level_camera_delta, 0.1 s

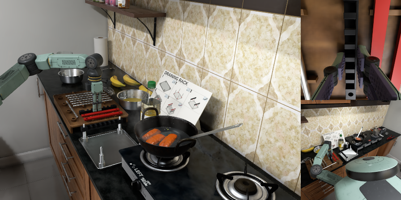R -260 631 1364, 0 100 0, 47 0 -88, 19. Base. Camera 699, 1 39 92, 100 -4 0

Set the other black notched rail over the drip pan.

R501473499500500500491 B500500500
